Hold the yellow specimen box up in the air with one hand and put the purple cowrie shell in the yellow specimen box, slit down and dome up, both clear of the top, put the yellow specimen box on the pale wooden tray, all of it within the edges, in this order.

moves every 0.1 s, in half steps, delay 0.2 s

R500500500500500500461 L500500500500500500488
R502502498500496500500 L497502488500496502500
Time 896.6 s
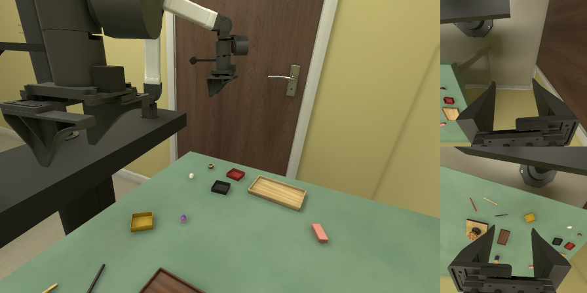C524 R449540319500600501531499595075 L494547480501600501530498595075

R504504494500488500500 L492504469502490506500
R507508489500478502500 L486508443503480512500
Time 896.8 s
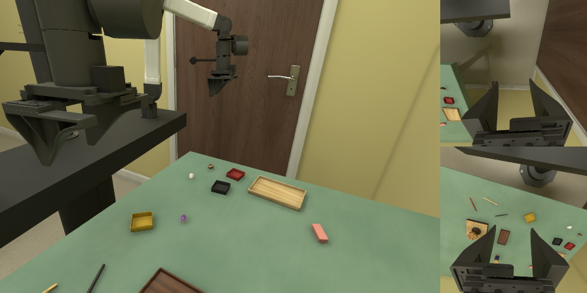C524 R449540319500600499527501596060 L494547480501600501530498595063

R511514483502468502500 L478512417503474518500
R515516479502462502500 L473516400504466524500
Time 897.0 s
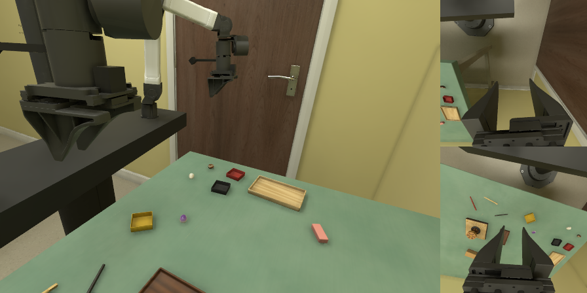C524 R449540319500600500527500596036 L494548478500600502527498596063

R516516475502460502500 L472516390504464524500
R516514473502458502500 L472516386502462524500
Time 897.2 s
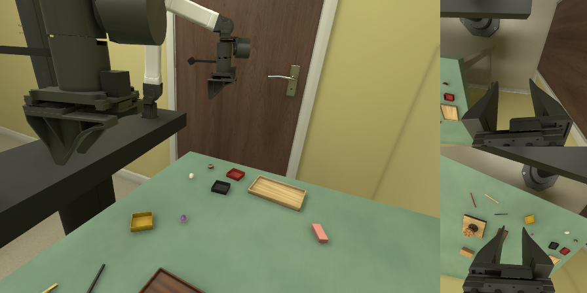C524 R449541317499600501517499598036 L492549470494600502519499598063

R516516473502458502500 L474512382500460524500
R516516473502456502500 L475514377500460524500
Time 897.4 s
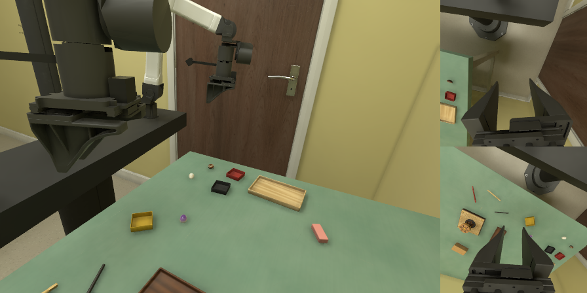C524 R451543315498600501505499600036 L490550461486599502508499600063

R516518475502456502500 L475516373498460522500
R516518475500456500500 L473518370497462520500
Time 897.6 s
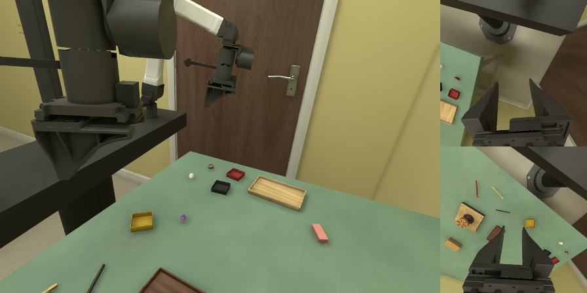C524 R452544313497600501493499600036 L488551451479598499496500600063

R518520475500456500500 L473518370495464520500
R518522473500456500500 L475518367495468518500
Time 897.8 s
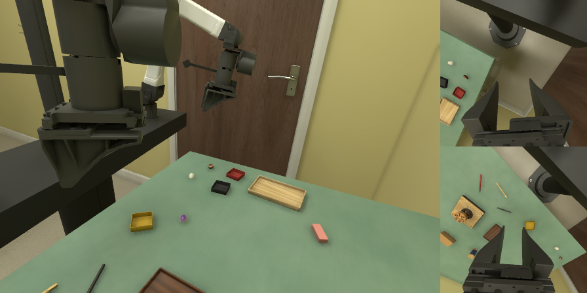C524 R453545311496600501480498598036 L486553440473596496485500599063

R514524471500456504500 L474520363493470517500
R512524471500458504500 L474520361493474513500
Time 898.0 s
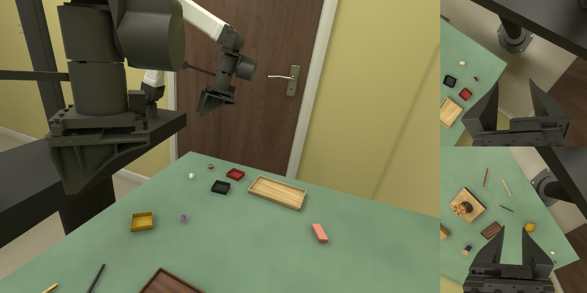C524 R455547309497600501467498594036 L483554429468594492475500597063

R510522473498462504500 L474518361493476511500
R508518477498468502500 L474520363495480508500
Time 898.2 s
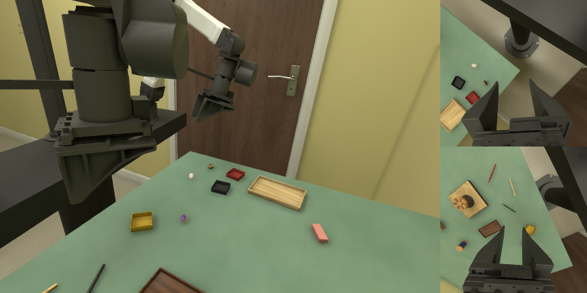C524 R456549306496600500455498589036 L481556418465593487467501594063

R507514483498476502500 L474522365495482508500
R503510488500484502500 L474524363497484508500
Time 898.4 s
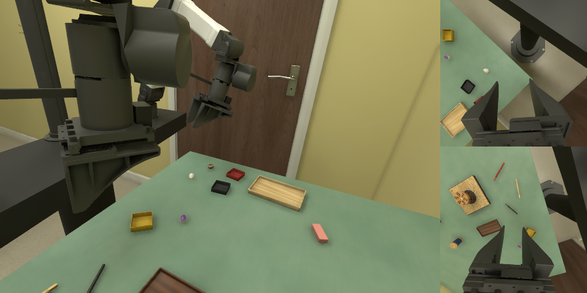C524 R457550304495600499445498584036 L479557406464591483460502592063

R501508492 L472524364496486506500
L470522364496488504500
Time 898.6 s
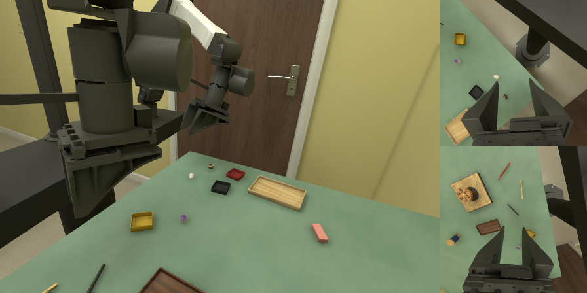C524 R458551303495600499440498580036 L478559395462590479456502590063

L468520366496490504500
L470520366496492504500
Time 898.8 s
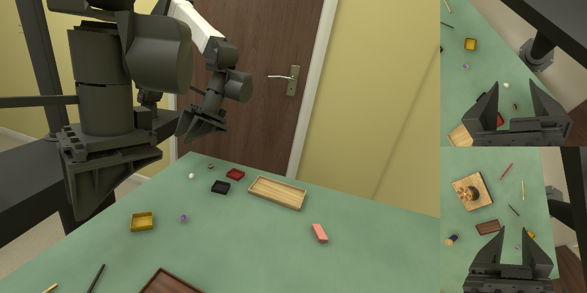C524 R458551303495600499438498579036 L476561384462590477452502588063

L473522368498492504500
L471524368498492504500
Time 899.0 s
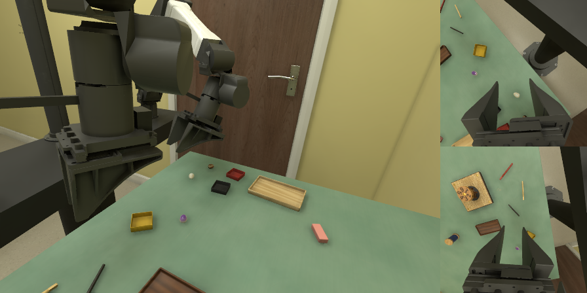C524 R458551303495600499438498579036 L473562372462589475449503586063

L470528366496492504500
L471532372496492502500
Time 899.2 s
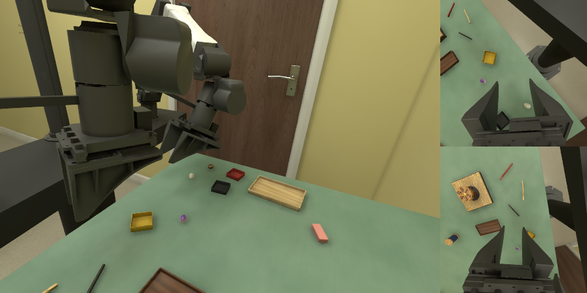C524 R458551303495600499438498579036 L471564362461588474447502585063

L474534386496494502500
L482536411494494500500
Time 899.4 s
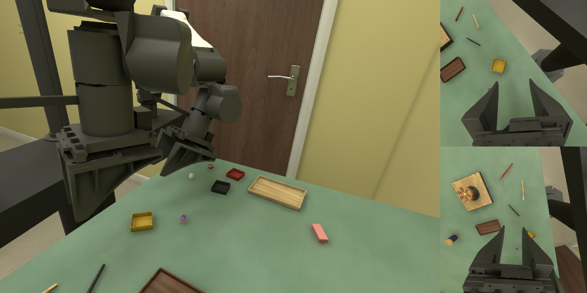C524 R458551303495600499438498579036 L469566350461588473445502584063

L490538439
L496532466
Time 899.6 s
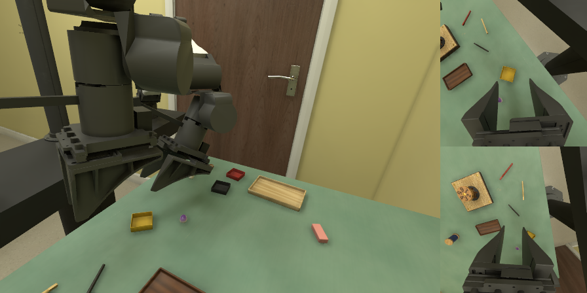C524 R458551303495600499438498579036 L467569341461587471443502582063

L497526484
hold
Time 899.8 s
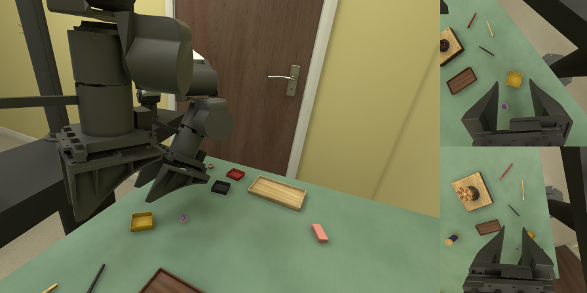C524 R458551303495600499438498579036 L466571337462587469442503582063

hold
L496512498
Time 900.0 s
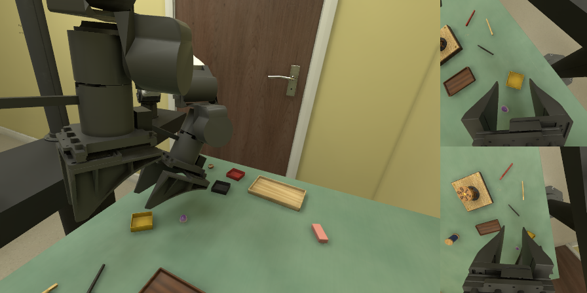C524 R458551303495600499438498579036 L467573336462587469442504582063

L500522500502502502500
L504532502500504502500
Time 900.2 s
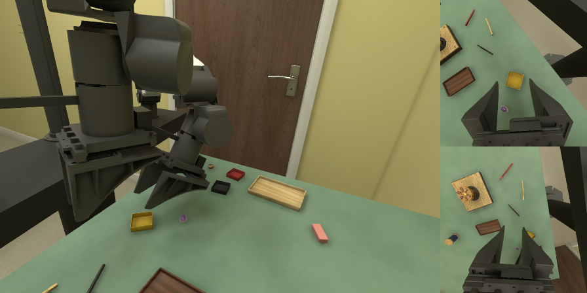C524 R458551303495600499438498579036 L467573336462587469442504582063

L504540500500508502500
L508544499498508502500
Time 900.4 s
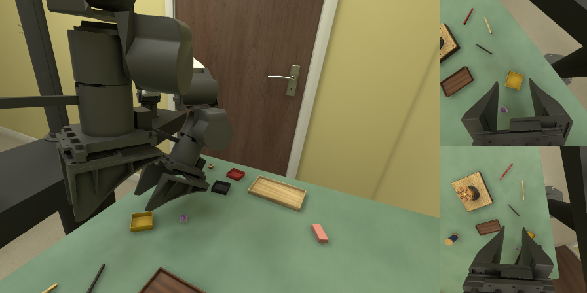C524 R458551303495600499438498579036 L467575336462587469442503582063

L512544499498506500500
L514540501498504500500
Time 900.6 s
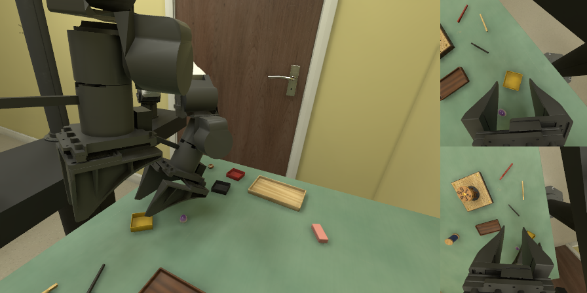C524 R458551303495600499438498579036 L467578336460587471445502583063

L508538503
L506532500
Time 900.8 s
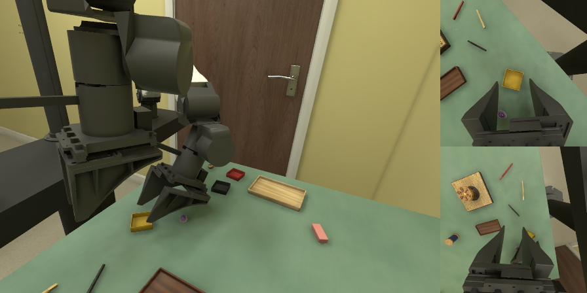C524 R458551303495600499438498579036 L468581336460587471446503584063

hold
hold
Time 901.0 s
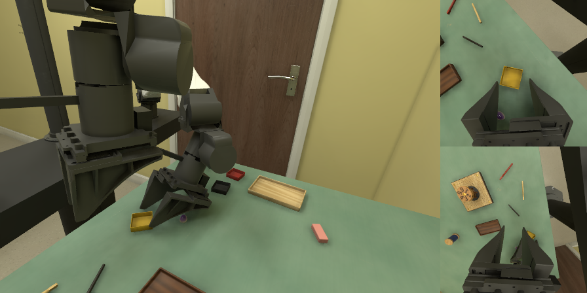C524 R458551303495600499438498579036 L469584336459587472447503584063

L504516500498500500472
hold
L502518500
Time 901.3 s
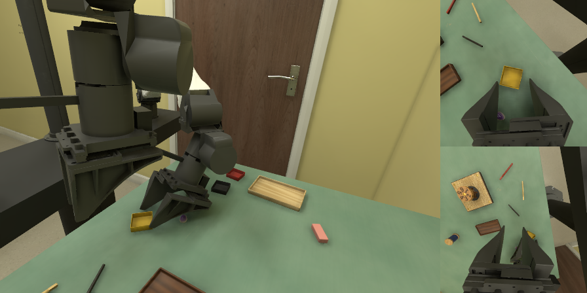C524 R458551303495600499438498579036 L469584336459587471447503584063

hold
hold
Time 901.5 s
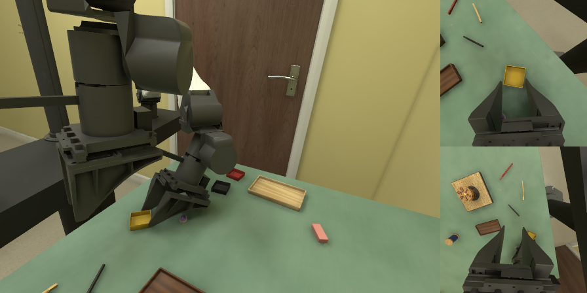C524 R458551303495600499438498579036 L469584336459586470447504584039

L504518504502500498495
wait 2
R502506502500492500500 L504512504
R504508504498484502500 L505502508
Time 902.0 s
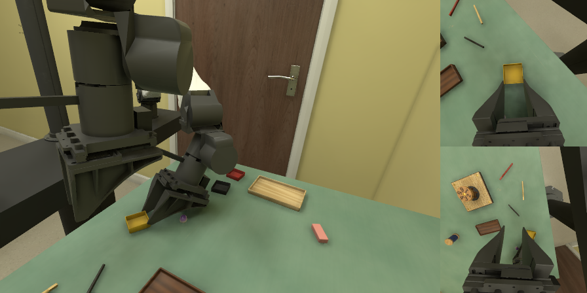C524 R458551303495600499438498579036 L468584336459586470447504585039

R507508508498474502500 L503484518
R511510513498464502500 L504464534504502500500
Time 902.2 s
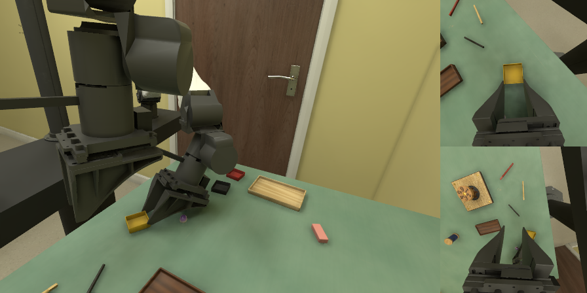C524 R458552303495600499436498577036 L469584336459586470447504584039

R513512519498458502500 L513450565502504500500
R518514523498454502500 L523444597
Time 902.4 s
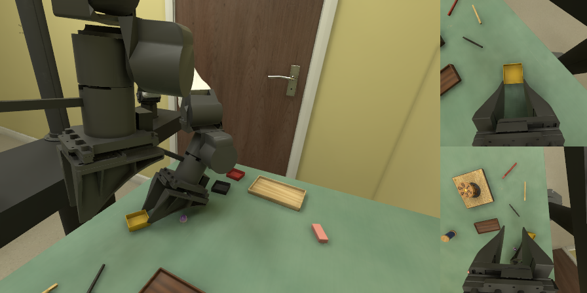C524 R459552304495600498431498572036 L469583337459586470447503585039

R524518528498454502500 L525450623502506500500
R533520536498454502500 L522464635502506502500
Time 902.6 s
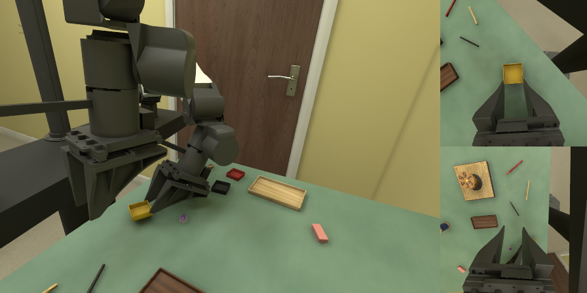C524 R460553305494600497422498563036 L470579343458586471448503585039

R539526547496454502500 L520476639502508504500
R546530557496452502500 L520478643502508506500
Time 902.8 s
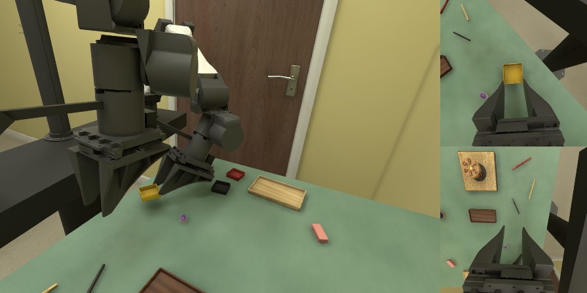C524 R462554308495600495414498551036 L472574353459586471449504586039

R559536568496452500500 L526472639502510504500
R567540575498454498500 L527468632500512504500
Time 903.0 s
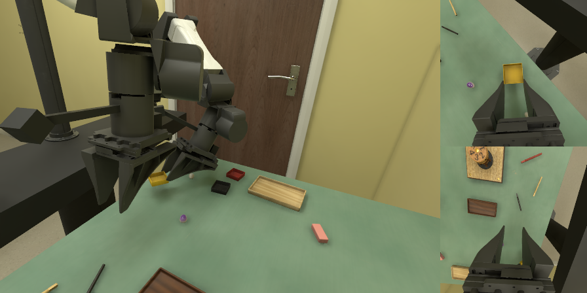C524 R465557312495600494408497539036 L474573365457586473451502587039

R574548585498454498500 L527468622500512502500
R575552591496454500500 L522474611500514504500
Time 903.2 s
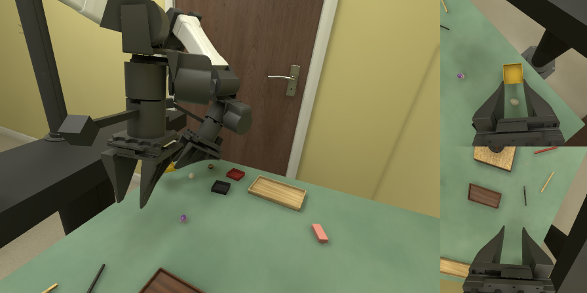C524 R470560318495600492404498526036 L476572377455586475453501588039

R568556585496458500500 L516480589500514504500
R557556574496464500500 L513484567500514502500
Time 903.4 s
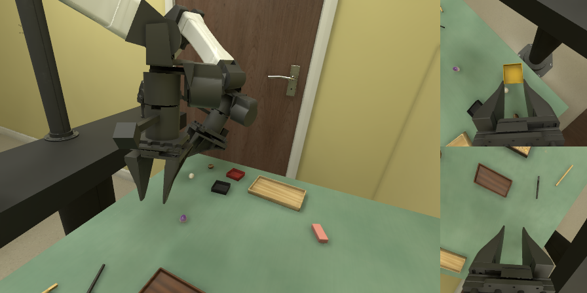C524 R476563325497600491401498513036 L478569387453585477456501590039

R538556549498476500500 L509488541500510500500
R520552529
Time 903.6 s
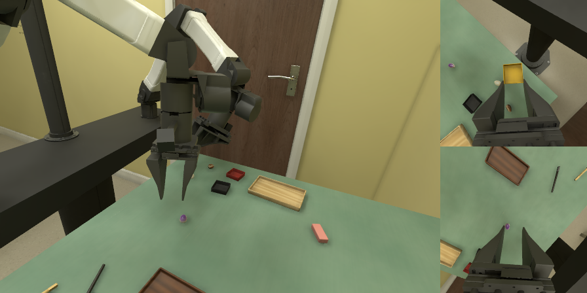C524 R482568332498599490400498501036 L479568394451585479460500592039

R509536513 L503494508500502500500
hold
